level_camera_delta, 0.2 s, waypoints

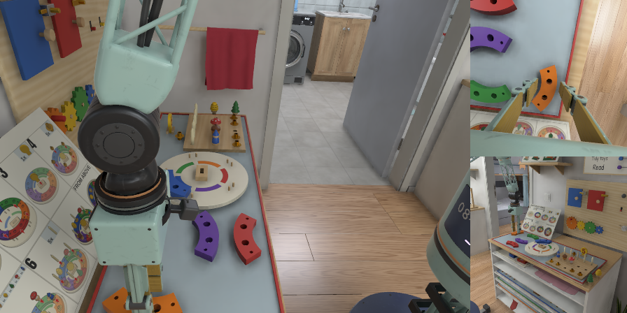R -120 505 326, 0 100 0, 6 0 -100, 62. Base. Camera 557, 3 52 85, 100 -6 0

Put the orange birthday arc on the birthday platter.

R500511500499500500500 B499500500
